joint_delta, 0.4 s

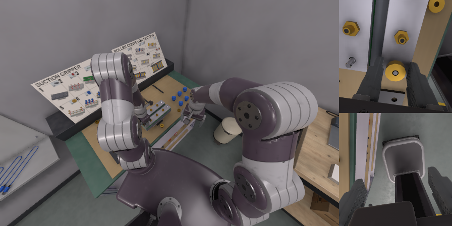R joints -38 18 11 109 0 43 38, 348 36 1062, 0 0 -100, 0 -100 0, 94. L joints 30 6 38 122 -1 15 129, 276 316 960, -1 0 -100, -37 -93 1, 36. Torso joints 766. Base. Camera 7 29 1629, 51 21 -83, 38 -92 0

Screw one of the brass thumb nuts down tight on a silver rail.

L499500501498495502700464
